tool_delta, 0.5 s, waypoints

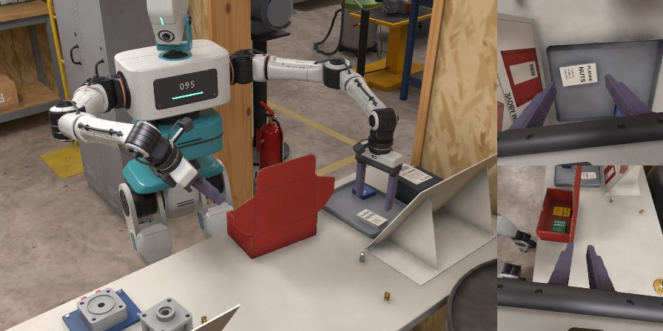R -91 726 1160, 53 77 36, 50 5 -87, 25. L 356 913 1425, -1 100 0, -68 -1 73, 93. Base. Camera 1812, -1 49 87, 100 2 0

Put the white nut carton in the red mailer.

R500500500 L502497560501500502497
